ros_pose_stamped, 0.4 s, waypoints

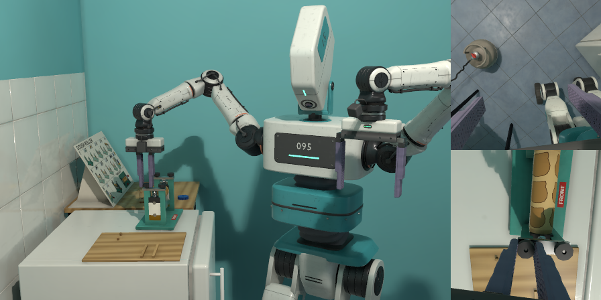R 231 -573 170, 0 0 -100, -41 91 0, 25. L 353 263 299, 0 0 -100, 0 -100 0, 128. Base. Camera 1494 613 607, -82 -55 -18, -55 83 -1
right_pose: {position: {x: 0.2307, y: -0.5728, z: 0.1695}, orientation: {x: -0.211, y: 0.977, z: 0.000, w: 0.001}}
right_gripper: {position: 0.0248}
left_pose: {position: {x: 0.3533, y: 0.2632, z: 0.2986}, orientation: {x: -1.000, y: 0.001, z: -0.001, w: 0.000}}
left_gripper: {position: 0.1280}
base: {forward: 0.0000, left: 0.0000, turn_left: 0.000}

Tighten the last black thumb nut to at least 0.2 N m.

right_pose: {position: {x: 0.2296, y: -0.5737, z: 0.1695}, orientation: {x: -0.072, y: 0.997, z: 0.000, w: 0.001}}
right_gripper: {position: 0.0398}
left_pose: {position: {x: 0.3532, y: 0.2631, z: 0.2985}, orientation: {x: -1.000, y: 0.001, z: -0.001, w: 0.000}}
base: {forward: -0.0001, left: 0.0000, turn_left: 0.000}
